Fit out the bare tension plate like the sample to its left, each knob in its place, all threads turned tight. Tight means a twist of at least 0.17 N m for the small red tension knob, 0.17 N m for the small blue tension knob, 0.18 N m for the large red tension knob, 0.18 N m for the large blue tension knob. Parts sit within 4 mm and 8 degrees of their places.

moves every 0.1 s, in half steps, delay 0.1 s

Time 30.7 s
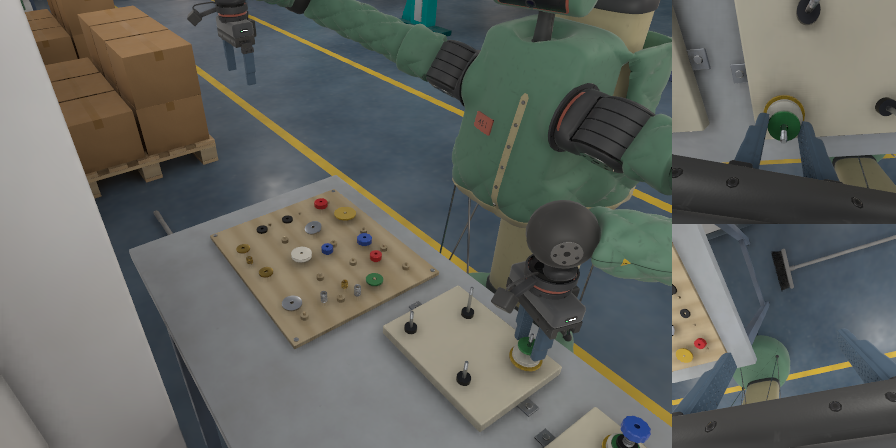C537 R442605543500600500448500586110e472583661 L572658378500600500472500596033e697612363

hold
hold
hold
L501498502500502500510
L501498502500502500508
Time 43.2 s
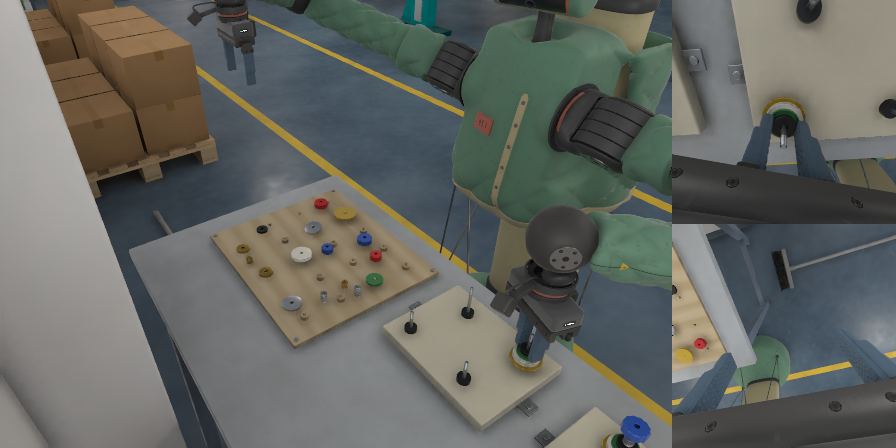C537 R442605543500600500448500586110e472583661 L572658378500600500472500596033e697612363

L501496502
hold
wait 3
L501482502
L501466502
L497446504
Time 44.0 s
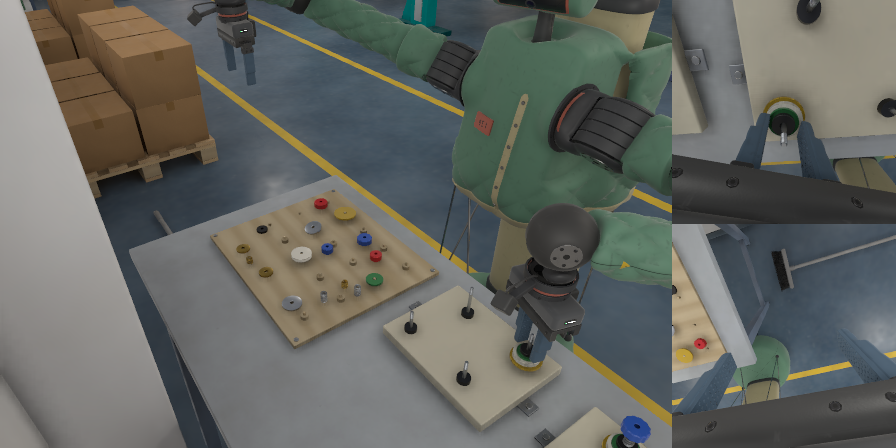C537 R442605542500600500448500586110e472583661 L572656378500600500472500596031e697612363

L491436509500500500491
L468446525500504500500e451450487
L438464542500508500500e423430480
L411482560500510500500e397414478
L397494571500512500500e374412480
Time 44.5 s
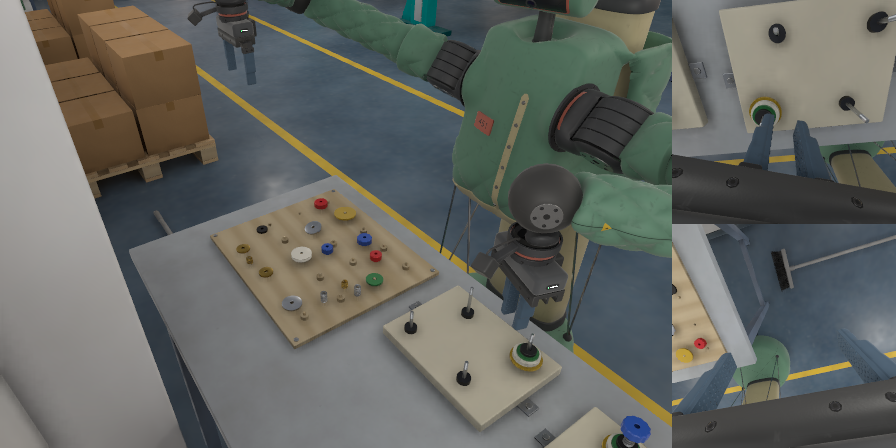C537 R442605543500600500448500586110e472583661 L560645386500600500476500597022e684598359

L391500577500512500500e362418484
L391504577500512500500e359426490
L393512576501512502500e355440496
L395522572499514503500e356454503
L395530572501514502500e354464508
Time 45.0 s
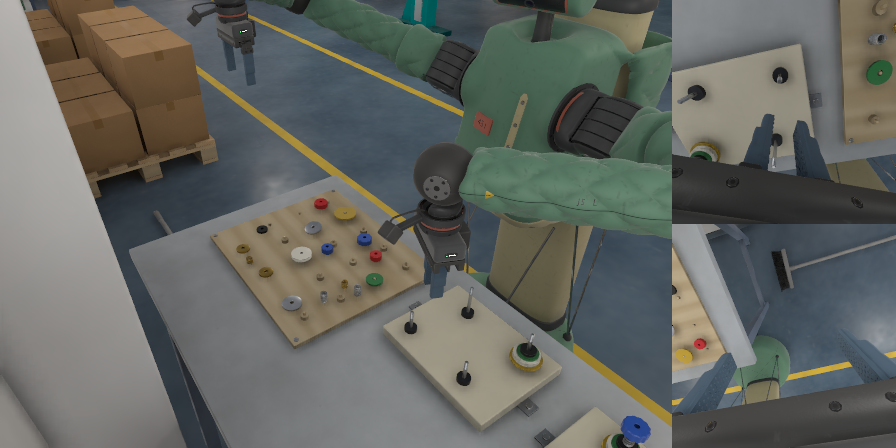C537 R442605543500600500448500585110e472583661 L532648405501600500488500599022e649580358

L398536569501512502500e357474513
L407538564501510502500e366486518
L420534555501510502500e384496518
L440526541501508502500
L465516524
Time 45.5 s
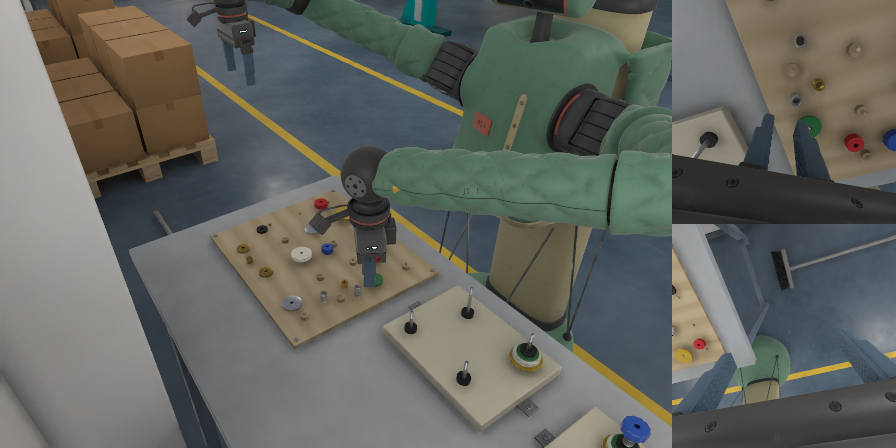C537 R442605543500600500448500585110e472583661 L509657420501600500497500600022e618576362

L487506509499502503500
hold
hold
hold
hold
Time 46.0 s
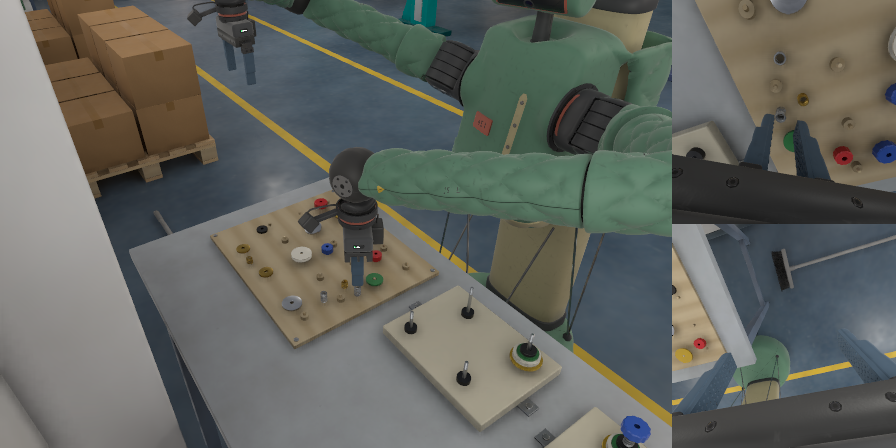C537 R442605543500600500448500586110e472583661 L507658422500600500498500600022e616576362

hold
L504498496
hold
hold
hold
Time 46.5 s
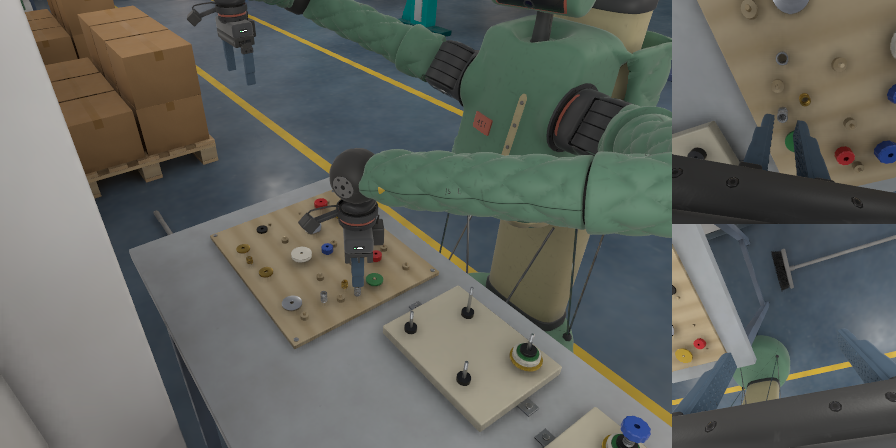C537 R442605543500600500448500586110e472583661 L507658421500600500498500600022e616576362

hold
L503514496
L503530496
L503536496
L502530499e482512500
L502518499
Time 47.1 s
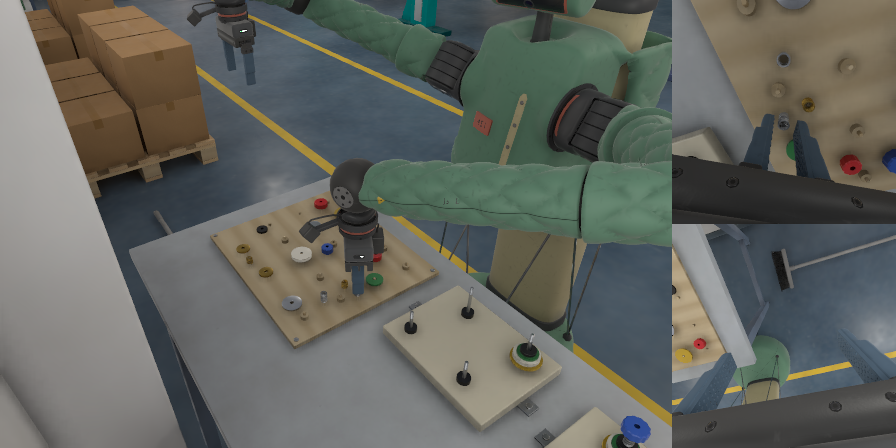C537 R442605543500600500448500586110e472583661 L507664420500600500498500600022e615579361

hold
hold
L504498500500500500487
hold
L502498499
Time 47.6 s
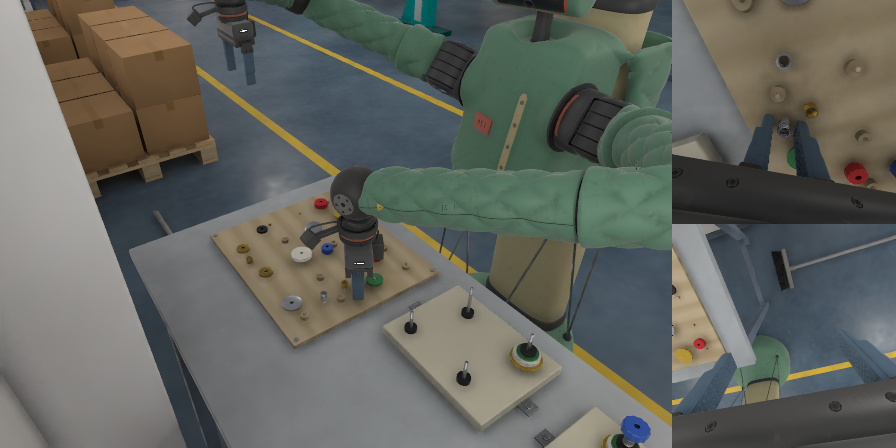C537 R442605543500600500448500586110e472583661 L507666421500600500498500600022e615579361

hold
hold
L504498500500500500497
L504498500500500500497
L502498499500500500506
hold
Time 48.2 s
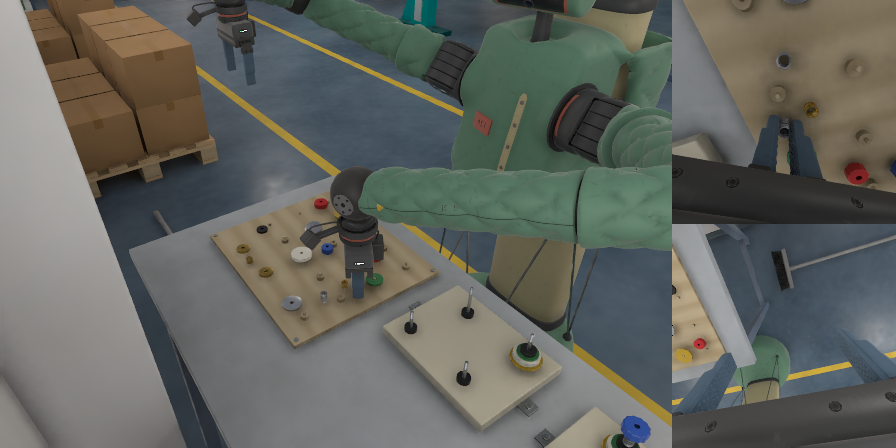C537 R442605543500600500448500586110e472583661 L507666421500600500498500600013e615579361

hold
hold
hold
L503480501
L505460497
L513432491e519482502
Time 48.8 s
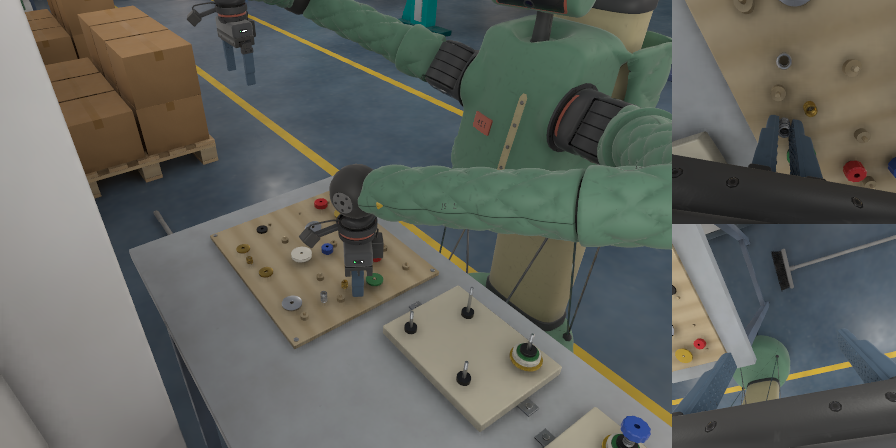C537 R442605543500600500448500586110e472583661 L507662420500600500498500600012e616578362

L529414481500498500500e540476500
L562420462500486500500e576486491
L593442440500476500500e610506483
L611466427502472499500e627524481
L616476424502472499500e635536484
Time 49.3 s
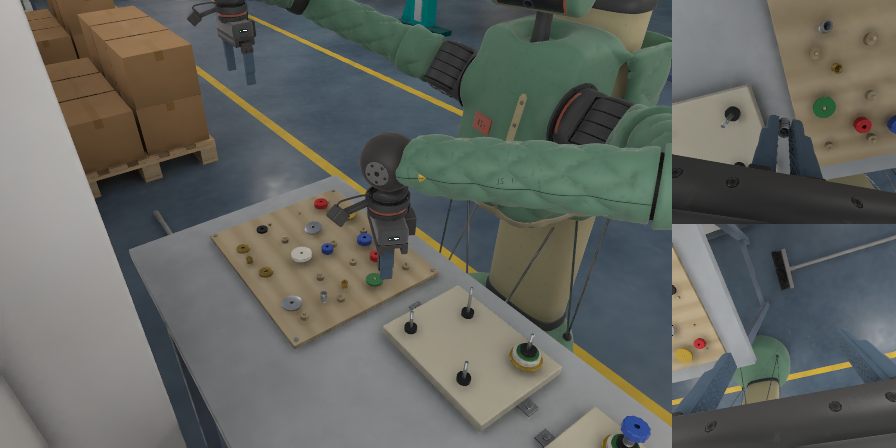C537 R442605543500600500448500585110e472583661 L525646409500600500484500599012e640577359

L620484422500472500500e633552489
L618488423499474498500e631560495
L620496422499472498500e631568502
L618500423499474498500e625574509
L611500427499474498500e614578514
